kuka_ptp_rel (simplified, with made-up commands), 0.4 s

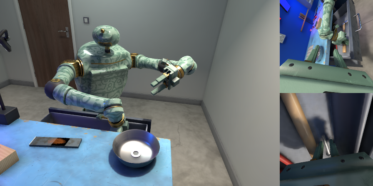R joints 114 33 -96 70 140 -98 18, 654 -177 771, -11 27 -95, -72 64 27, 21. L joints 116 9 -67 42 -73 88 -158, 704 -43 1023, -5 -92 -39, -29 38 -88, 47. Torso joints 110. Camera 1178 -502 1313, -70 56 -43, 60 80 5

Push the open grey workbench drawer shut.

R: PTP_REL {A1 3.19, A2 0.09, A3 0.40, A4 0.12, A5 3.35, A6 -3.74, A7 2.47}
